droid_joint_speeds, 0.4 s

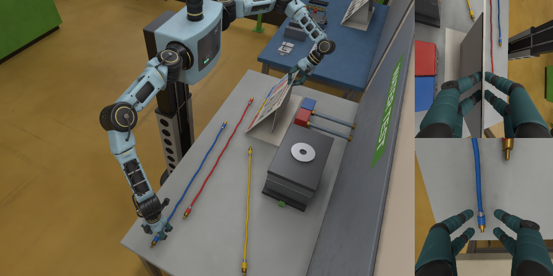R joints 77 96 -131 76 111 -39 -29, 221 -634 882, 0 0 -100, 100 -2 0, 33, tips 19 -25 131, 19 25 131, -19 25 131, -19 -25 131. L joints 98 49 -120 79 131 -85 25, 435 245 1069, -45 -35 -82, -87 -1 49, 0, tips 19 5 130, 19 -7 130, -19 -7 130, -19 5 130. Torso joints 864. Base. Camera 611 -926 1981, -31 56 -77, 88 47 -1

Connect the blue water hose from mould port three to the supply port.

[0.00, 0.01, 0.00, 0.01, -0.01, 0.00, 0.01, 0.70, 0.000, 0.000, 0.000, 0.000, 0.000, 0.000, 0.000, 0.000, 0.000, 0.000, 0.000, 0.000, 0.29, 0.66, -0.02, 0.54, -0.12, -0.05, 0.33, 1.00, 0.000, 0.000, 0.000, 0.000, 0.000, 0.000, 0.000, 0.000, 0.000, 0.000, 0.000, 0.000, 0.000, 0.000, 0.000, 0.000]
